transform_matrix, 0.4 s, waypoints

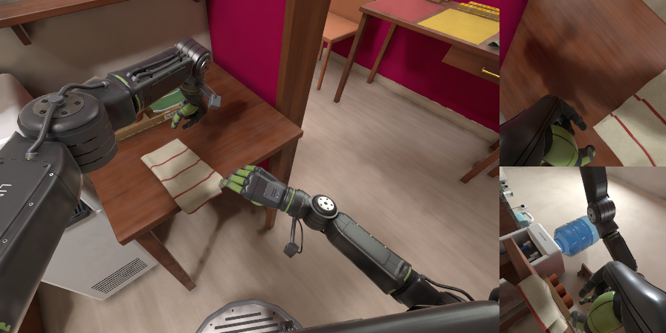R 423 -8 44, 62 66 -43, -4 56 82, 13, tips 15 27 125, 15 66 126, 6 44 74, -10 40 66, -21 39 60. L 634 115 70, -10 71 -70, -55 54 63, 14, tips 15 -26 124, 15 -67 125, 7 -44 74, -10 -40 66, -22 -39 60. Base. Head -8 52. Camera 97 -12 535, 61 -8 -79, -14 -99 0
right matrix: -0.787 -0.038 0.616 0.423 0.492 0.564 0.663 -0.008 -0.373 0.825 -0.425 0.044; gripper: 0.013; thumb: 0.015 0.027 0.125; index: 0.015 0.066 0.126; middle: 0.006 0.044 0.074; ring: -0.010 0.040 0.066; little: -0.021 0.039 0.060
left matrix: -0.827 -0.553 -0.102 0.634 -0.451 0.544 0.708 0.115 -0.336 0.632 -0.699 0.070; gripper: 0.014; thumb: 0.015 -0.026 0.124; index: 0.015 -0.067 0.125; middle: 0.007 -0.044 0.074; ring: -0.010 -0.040 0.066; little: -0.022 -0.039 0.060
base: 0.000 0.000 0.000
head: -0.140 0.908

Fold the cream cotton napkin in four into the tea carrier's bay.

right matrix: -0.717 0.066 0.694 0.412 0.660 0.386 0.644 -0.002 -0.226 0.920 -0.320 0.041; gripper: 0.014; index: 0.015 0.067 0.126; middle: 0.006 0.043 0.074; ring: -0.010 0.041 0.065
left matrix: -0.623 -0.782 0.031 0.609 -0.624 0.520 0.584 0.135 -0.472 0.344 -0.812 0.108; gripper: 0.015; thumb: 0.015 -0.024 0.124; index: 0.015 -0.070 0.125; ring: -0.010 -0.041 0.066; little: -0.021 -0.039 0.060
head: -0.142 0.907
